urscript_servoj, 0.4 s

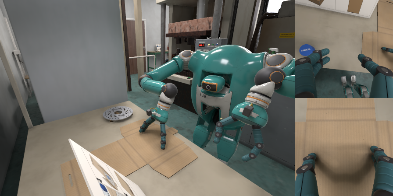R joints 71 39 -58 104 -137 95 -12, 530 -96 17, 44 -8 -90, -12 -99 3, 126, tips 0 -79 144, 12 74 147, -12 79 144. L joints 59 69 -34 124 -116 83 -31, 499 224 128, 50 -14 -85, -7 -99 12, 71, tips 0 44 145, 12 -44 147, -12 -44 147. Torso joints 467. Base. Camera 932 314 447, -63 -68 -37, -72 69 -3
servoj([1.2384, 0.6731, -1.0089, 1.8148, -2.3833, 1.6507, -0.2138]) # right
rq_move(0) # right
set_thumb([0.000, -0.079, 0.144]) # right
set_index([0.012, 0.074, 0.147]) # right
set_middle([-0.012, 0.079, 0.144]) # right
servoj([1.0243, 1.2076, -0.5938, 2.1568, -2.0221, 1.4412, -0.5433]) # left
rq_move(111) # left
set_thumb([0.000, 0.044, 0.145]) # left
set_index([0.012, -0.044, 0.147]) # left
set_middle([-0.012, -0.044, 0.147]) # left
set_torso([0.467])
set_base([0.000, 0.000, 0.0000])

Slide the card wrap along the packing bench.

servoj([1.2238, 0.6826, -1.0196, 1.8361, -2.3743, 1.6557, -0.2140]) # right
rq_move(7) # right
set_thumb([0.000, -0.065, 0.149]) # right
set_middle([-0.012, 0.064, 0.151]) # right
servoj([1.0318, 1.2089, -0.5907, 2.1589, -2.0197, 1.4466, -0.5414]) # left
rq_move(110) # left
set_thumb([0.000, 0.045, 0.145]) # left
set_torso([0.466])
set_base([0.000, 0.000, -0.0001])
